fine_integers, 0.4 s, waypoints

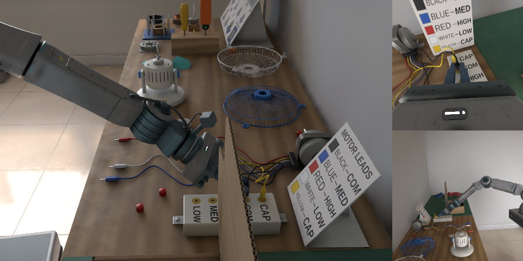R 808 -344 71, 76 -31 -57, -38 -92 0, 10. Camera 628 -920 589, 13 83 -54, 99 -15 -1
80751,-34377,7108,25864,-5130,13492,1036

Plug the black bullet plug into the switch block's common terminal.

80752,-34386,6691,25858,-5137,13492,37
